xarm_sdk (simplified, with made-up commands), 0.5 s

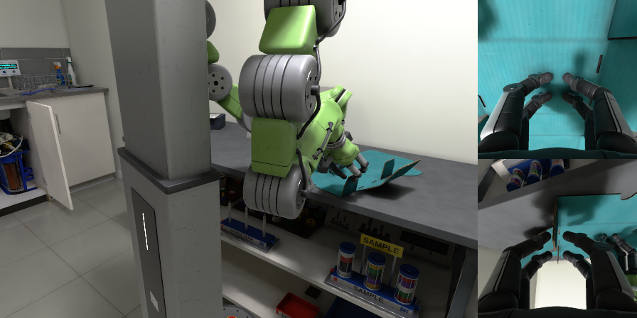R 422 -119 74, 65 -1 -76, 2 100 0, 18, tips 18 -17 147, 18 17 147, -18 17 147, -18 -17 147. L 534 32 17, 1 0 -100, 3 100 0, 15, tips 18 15 146, 18 -16 146, -18 -16 146, -18 16 146. Base. Camera -358 -582 421, 57 75 -34, 80 -61 0
right.set_servo_cartesian([422.0, -118.7, 73.8, 180.0, 40.4, 178.9])
right.set_gripper_position(118)
right.move_thumb(18.3, -17.0, 147.0)
right.move_index(18.4, 16.5, 146.6)
right.move_middle(-18.4, 16.7, 146.6)
right.move_ring(-18.4, -16.8, 146.6)
left.set_servo_cartesian([534.0, 32.4, 17.4, 180.0, 0.5, 178.3])
left.set_gripper_position(100)
left.move_thumb(18.3, 15.3, 146.3)
left.move_index(18.4, -15.6, 146.2)
left.move_middle(-18.4, -15.9, 146.4)
left.move_ring(-18.4, 16.3, 146.5)
base.move(0.0, 0.0, 0.0)

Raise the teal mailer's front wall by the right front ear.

right.set_servo_cartesian([424.1, -119.3, 72.6, 180.0, 40.2, 178.9])
right.set_gripper_position(0)
right.move_thumb(18.3, -5.3, 147.1)
right.move_index(18.4, 7.3, 146.7)
right.move_middle(-18.4, 7.4, 146.7)
right.move_ring(-18.4, -7.5, 146.7)
left.set_servo_cartesian([530.3, 34.5, -1.5, 180.1, 0.0, 178.2])
left.set_gripper_position(235)
left.move_thumb(17.3, 22.3, 149.2)
left.move_index(18.4, -28.5, 150.2)
left.move_middle(-18.4, -22.8, 148.6)
left.move_ring(-18.4, 19.6, 147.6)
base.move(0.0, 0.1, 0.0)
